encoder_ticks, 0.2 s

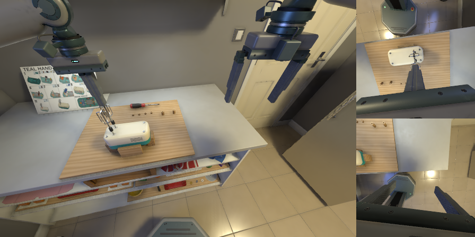R joints 127 47 -92 117 -56 101 -107, 451 -224 1194, 0 0 -100, 0 -100 0, 128. L joints 117 53 -91 113 114 -102 -105, 502 285 1141, 0 0 -100, -21 98 0, 0. Torso joints 671. Base. Camera 138 0 1401, 73 0 -69, 0 -100 0
3488,2581,1006,3378,1410,3192,830,128,3384,2650,1014,3338,3343,884,851,0,671,0,0,2048

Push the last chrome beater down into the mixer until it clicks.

3487,2580,1005,3377,1409,3191,830,128,3374,2653,1008,3346,3333,895,852,0,672,0,0,2048
